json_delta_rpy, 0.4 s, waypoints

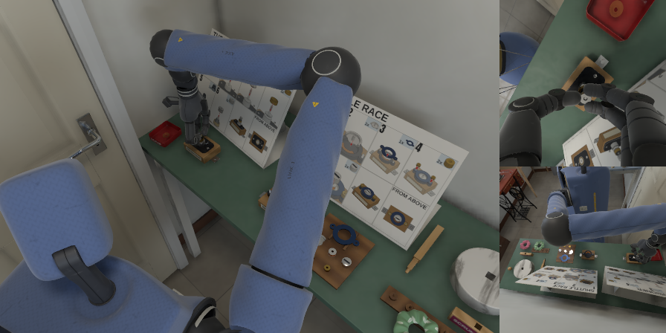R 653 220 69, 0 -1 -100, 97 25 0, 4, tips 0 -14 158, 15 10 159, -15 14 160. Base. Camera -47 -351 930, 57 32 -76, 42 -90 -6

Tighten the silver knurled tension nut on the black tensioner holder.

{"arm": {"position": {"x": 1.0, "y": -1.8, "z": 1.0}, "rotation": {"roll": 0.4, "pitch": -0.3, "yaw": 2.0}, "grip": 0.00, "thumb": {"thumb_x": 0.0, "thumb_y": 1.0, "thumb_z": 0.0}, "index": {"index_x": 0.0, "index_y": -1.0, "index_z": 0.0}, "middle": {"middle_x": 0.0, "middle_y": -1.0, "middle_z": 0.0}}, "base": {"forward": 0.0, "left": 0.1, "turn_left": 0.0}}
